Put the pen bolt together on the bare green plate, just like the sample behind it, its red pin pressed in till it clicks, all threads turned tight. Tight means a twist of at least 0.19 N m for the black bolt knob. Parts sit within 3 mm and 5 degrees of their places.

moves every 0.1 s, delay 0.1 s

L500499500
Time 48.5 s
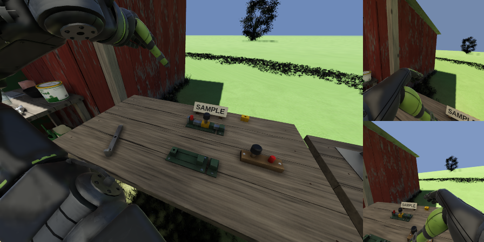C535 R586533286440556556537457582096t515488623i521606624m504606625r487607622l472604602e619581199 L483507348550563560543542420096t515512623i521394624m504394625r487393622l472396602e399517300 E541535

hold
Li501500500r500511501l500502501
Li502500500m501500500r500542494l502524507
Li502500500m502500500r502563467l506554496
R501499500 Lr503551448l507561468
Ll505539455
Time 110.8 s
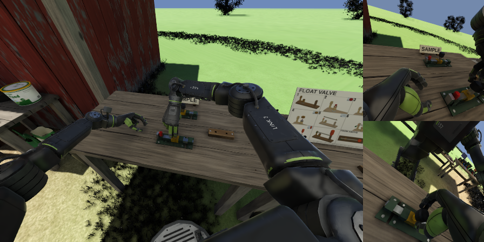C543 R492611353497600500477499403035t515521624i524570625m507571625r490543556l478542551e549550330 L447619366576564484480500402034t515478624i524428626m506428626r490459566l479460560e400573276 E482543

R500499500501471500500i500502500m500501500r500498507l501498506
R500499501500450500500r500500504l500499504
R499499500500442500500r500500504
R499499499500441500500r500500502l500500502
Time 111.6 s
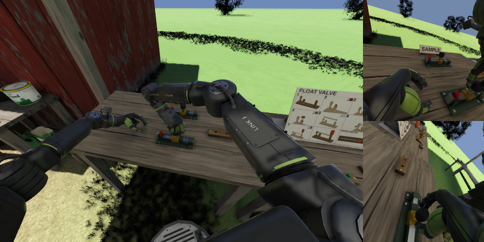C543 R491611354500600498595500469036t515521624i524573626m507572625r490541565l478539558e529545326 L447619366576564484480500402034t515478624i524428626m506428626r490459566l479460560e400573277 E482543

R500499499500441500500l501500501
R500499499500441500500r500500501
R500499498500441500500r500500501
R501499498500441500500e530479500
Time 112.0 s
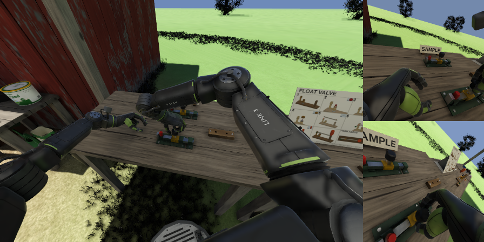C543 R491611354502600499584499554037t515521624i524573626m507572625r490540566l479539559e538536327 L447619366576564484480500402034t515478624i524428626m506428626r490459566l479460560e400574277 E482543

R501499498500441500500
R501499498500442500500
R500499498500441500500
R501499498499441500500
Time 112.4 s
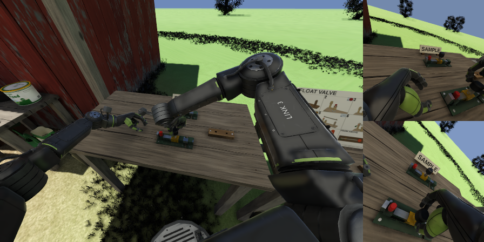C543 R491611354503600501512499599037t515521624i524573626m507572625r490540566l479539559e555529327 L447619366576564484480500402034t515478624i524428626m506428626r490459566l479460560e400573277 E482543

R501499498499441500500e550498492
R501499498500444501500t500504500i500494500m500496500
R501498498500454501500
R501499499500463501500t500504500i500494500m500496500e517495493
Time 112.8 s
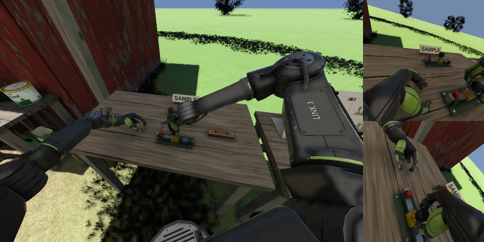C543 R491611353503600503437500578031t515524624i524569626m507570625r490540566l479539559e573529323 L447619366576564484480500402034t515478624i524428626m506428626r490459566l479460560e400573277 E482543

R500500499499467501500t500504500i500499500m500501500e502485494
R500499499500476500500t500504499i499496499m500498499
Rt500512497i499492498m500493498r500500497l500500498
Rt501520494i498488497m499489497e503507502
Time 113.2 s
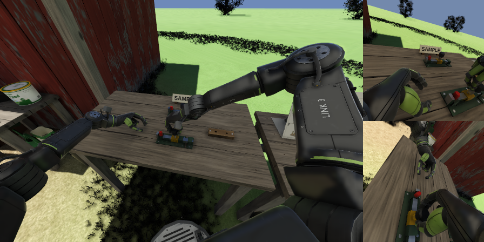C543 R491611353502600503415500552028t516525624i524567626m507569625r490540566l479539559e574524321 L447619366576564484480500402034t515478624i524428626m506428626r490459566l479460560e400573277 E482543

R500498499500500501500t500514497i499492498m499493498r500500497l501500497
R500499499500509500500t500515496i499492498m500493498r500500497e506515503
R500499499500523500500r500500497l501500498e505527506
R500499500500533500500r500500497l500500498e501530508
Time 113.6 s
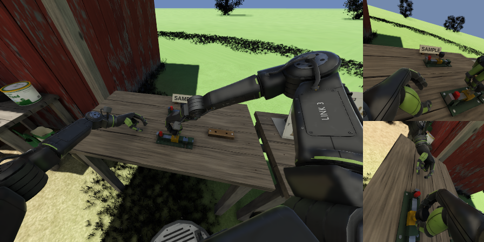C543 R491611353502600503420500560027t515526624i524566625m506568625r490540562l479539556e576528322 L447619366576564484480500402034t515478624i524428626m506428626r490459566l479460560e400573277 E482543

R500499500500540500500r500500497l500500498
R500499500500549500500l500500498
R500499500501556500500r500501497l500501498
R500499501501559499500l500501498
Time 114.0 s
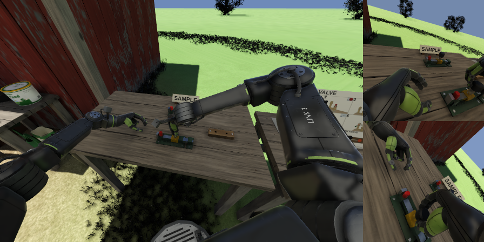C543 R490612353502600501472500596027t515526624i524566625m507568625r490540559l479540554e571536325 L447619366576564484480500402034t515478624i524428626m506428626r490459566l479460560e400573277 E482543

R501499500500560499500t502517496i499491498m499491497e445503507
R501499500500560499500t502520494i498490497m499490496r499501499l500501499e446502503
R502498500500559499500t502519495l500501499
R502499500500559499500t502520494m500491497r500501499e455505497
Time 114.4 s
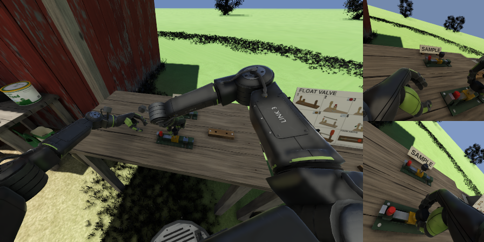C543 R491612354502600499557499582026t515526624i524566625m506568625r490541557l478541552e550538329 L447619366576564484480500402034t515478624i524428626m506428626r490459566l479460560e400574277 E482543

R502498500501559500500t503522494i499489497m500490497r500501499
R502498499501559500500t503522493e468512496
R502498499500559500500r500501499e472510495
R502498499500559500500m499489496
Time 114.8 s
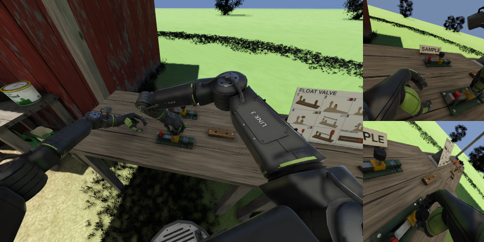C543 R491612354501600498600499509026t515526624i524566625m506568625r490542556l478542551e534541327 L447619366576564484480500402034t515478624i524428626m506428626r490459566l479460560e400573276 E482543

R502498499500559500500
R502498499500559500500
R502499499501559500500
R502499498501559500500t503519495i498490497m500490496
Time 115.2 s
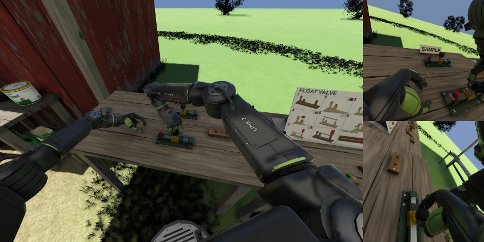C543 R491612354499600498570499429026t515526624i524566626m506568625r490543556l478542551e529548326 L447619366576564484480500402034t515478624i524428626m506428626r490459566l479460560e400573276 E482543

R502498498501559500500t502514497i498492498m500492497
R502498499500559500500
R501498498500550500500t502516495e542499505 Le503500502
R501498499500528500500t502519495i499490497m500491497
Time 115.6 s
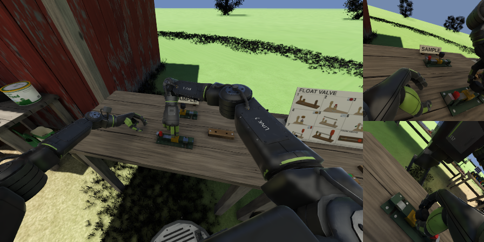C543 R491612353498600500484500401026t515526624i524566626m506568625r490543556l478542551e546551329 L447619366576564484480500402034t515478624i524428626m506428626r490459566l479460560e400573276 E482543

Rt502521494i498489497m500490497
Rt502515496i499492497m500492497
hold
Rt502513497i499493498m500493498
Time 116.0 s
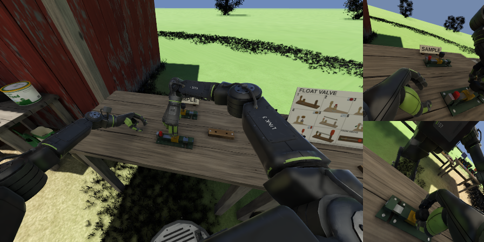C543 R491612353498600500477500403027t515526624i524567625m506568625r490543556l478542551e548550330 L447619366576564484480500402034t515478624i524428626m506428626r490459566l479460560e400573276 E482543

Rt501506499i499497500m500497499
Rt500499500i500500501m500501500
Rt500498500i500502500m500502500
Rt500496500i500504500m500504500
Rt500496500m500504500
Rt500497500m500502500
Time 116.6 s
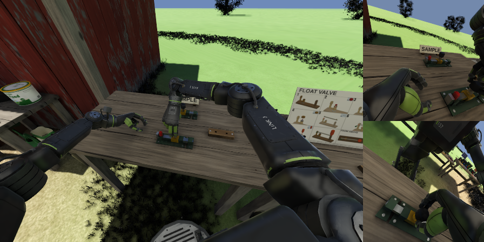C543 R491611354498600500477500403033t515523624i524570626m506572625r490543556l478542551e548550330 L447619366576564484480500402034t515478624i524428626m506428626r490459566l479460560e400573276 E482543

Rt500499500i500503500r500498504l500500503
Rr500499504l500499503
R501499498500483500500i500501499r500498507l501498506
R501500499500459501500
